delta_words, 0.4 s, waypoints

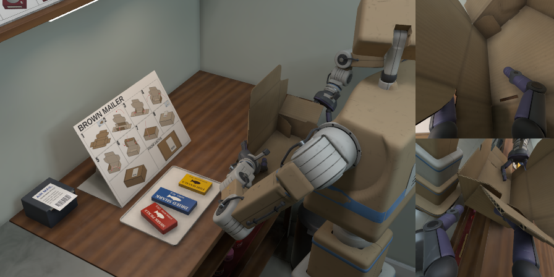R 387 992 1464, -55 56 -62, -82 -52 25, 57, tips 0 -49 146, 0 25 147. L 173 1013 1333, 30 27 92, 64 65 -40, 59, tips 0 44 145, 0 -32 148. Base. Camera 1058, 0 58 81, 100 0 0

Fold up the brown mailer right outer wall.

R left 5 down 2 away 10 tipaway 9 ccw 14 tipright 3 open 24t500500500i500526499 L right 6 down 13 tipleft 2 open 54t500517500i500459491 B500500500
